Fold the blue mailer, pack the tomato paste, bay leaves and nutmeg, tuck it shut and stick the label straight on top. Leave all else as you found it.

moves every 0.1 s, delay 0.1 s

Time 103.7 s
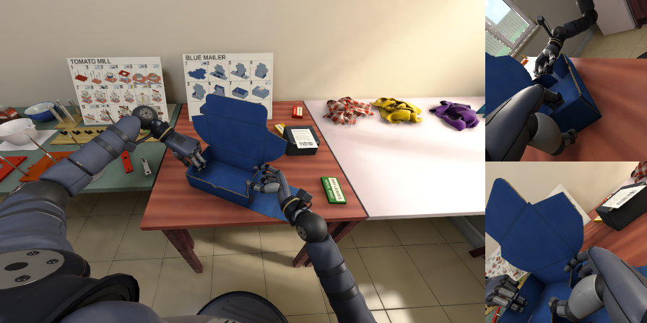C547 R511614337410517540540497592034t520514624i517582625m506545566r490542559l479540554e573635226 L461620352522598499410521539024t515472624i523433625m506433625r490461556l478459554e393587297

R499487501 L502475500501500503500r499497511l502502504
R499485500t497493499i499506499m500499508r500499505l500499504 L500469500502500505500r500500502
R500485499e507496507 L499470499503500505500r500501499l501501503
R503489496m500500506l500499504e515495505 L499482500
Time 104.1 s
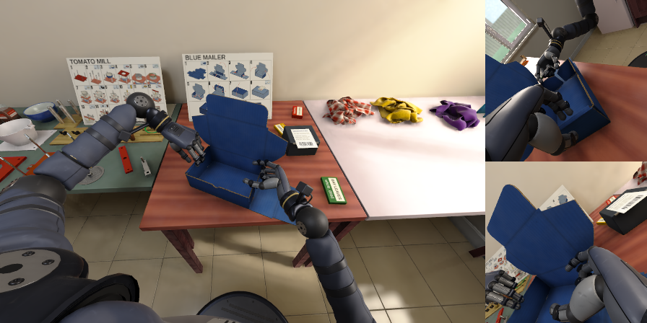C547 R510607337410517539540497592044t514506623i515588624m506543573r490541563l479539557e572635229 L461608351517599502409515540026t515473624i523432625m506433625r490459569l479461558e392582299

R503496496m500500502r500499503 Lr500501498
R502499498l500500501 L501501500l500500501
Rt501500500l500500501
R500501500 Lr500501499
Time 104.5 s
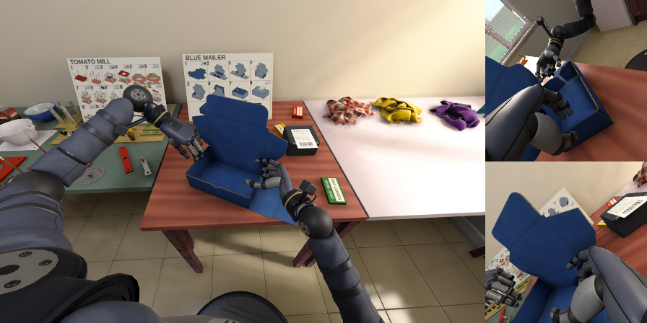C547 R511606336410518539540497592047t514504623i515589624m506543574r490540566l479539559e575634229 L461607352516599503409514540026t515473624i523432625m506433625r490459567l479461559e392582299

R502499498500500499500 L500500500
R506494493499498496500 L500499499
R510491489498497492500
R511490487498497491500 L499500498
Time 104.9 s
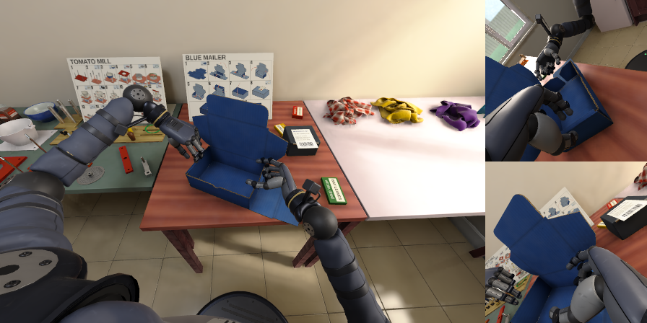C547 R513604334410522538538497592047t514505623i515589624m506543575r490540566l478539560e577634229 L461606351517599503409514540026t515473624i523432625m506433625r490460566l478461560e392582299

R511491487498497490500
R511493489498496488500
R511495492497495486500 L500500500
R510496493497494485500
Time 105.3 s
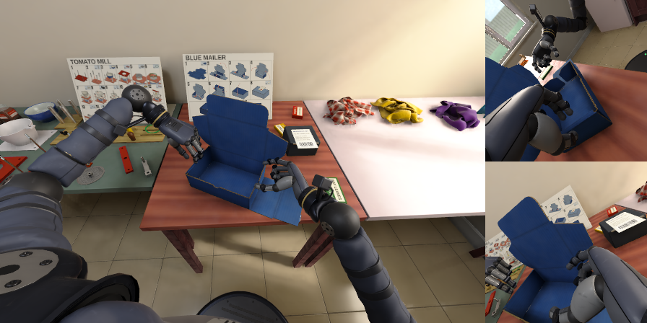C547 R519601328414541531531493595047t514505623i515589624m506543575r490540566l478539560e589629234 L460606351517599503409514540026t515473624i523432625m506433625r490460566l478461560e392582299

R510496493497494485500
R510497493497494485500
R509496493497494485500
R509496493496495485500
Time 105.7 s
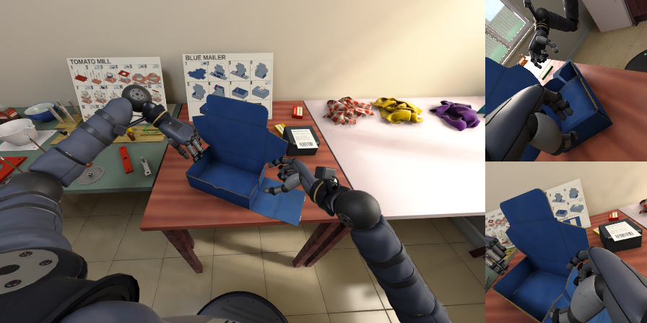C547 R523600325422559523522492597047t514505623i515589624m506543575r490540566l478539560e597623240 L460606351517599503409514540026t515473624i523432625m506433625r490460566l478461560e392582299

R508497494497496486500
R504499497499497492500
hold
hold
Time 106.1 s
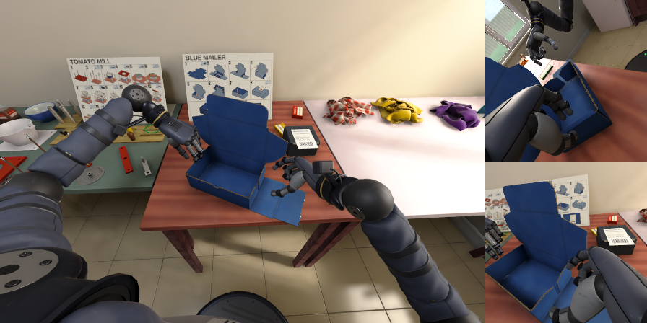C547 R526600323432571517516492598047t514505623i515589624m506543575r490540566l478539560e603617247 L460606351517599503409514540026t515473624i523432625m506433625r490460566l478461560e392582299

hold
R500500500
hold
R500499499 L500499498
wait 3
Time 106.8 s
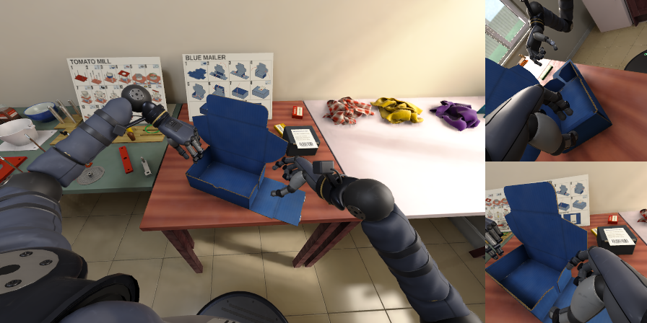C547 R526600323431571517516492598047t514505623i515589624m506543575r490540566l478539560e603617247 L460606351517599503409514540026t515473624i523432625m506433625r490460566l478461560e391581299

R504502499502494496500t501501498i500496494 L508496497499496501500t500495500i500504500m500505500
R508504498504488493500t501507491i501488483 L516492494499491503500
R509505498504485492500t501511484i501489484 L520494492499487504500t500495500i500504500m500505500
R509505498504485491500t501511486i501492490 L521499492498484504500t500496500i500504500m500505500
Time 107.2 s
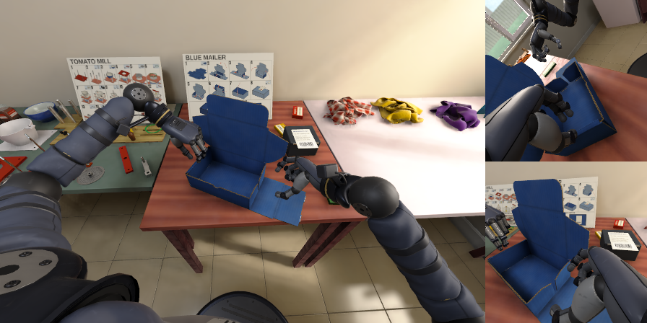C547 R528601322435575511503488599037t516509618i515579613m506543575r490540566l478539560e606615246 L465604349513599503406512531018t515469624i523436625m506437625r490460566l478461560e391581299

R508505498505486491500t500505492 L521503493497483504500t500496500i500504500m500505500
R508505498505486491500t500502497 L521504493498483504500t500496500i500504500m500505500
R509504498505485491500t500502499 L522505492498483504500t500496500i500505500m500505500
R509504498504485491500t500505499i500497499m500500498r500500498l501500499 L521508492498483504500t500496500i500505500m500505500
